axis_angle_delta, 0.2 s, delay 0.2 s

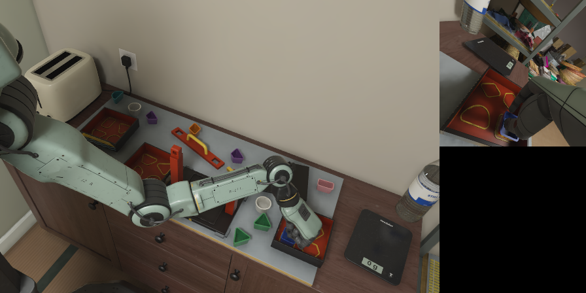R 434 -546 853, -4 5 -100, -18 -98 -4, 7, tips 20 38 148, 22 74 150, 8 54 80, -13 50 72. Base. Camera -177 -501 1798, 64 25 -72, 42 -90 7

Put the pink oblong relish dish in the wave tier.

position: 0.0 0.0 0.6; gripper: 0.9; thumb: 0.0 -0.2 0.0; index: -0.1 0.3 0.0; middle: 0.0 -0.2 0.8; ring: 0.0 -0.1 0.6
base: 0.0 0.0 0.0
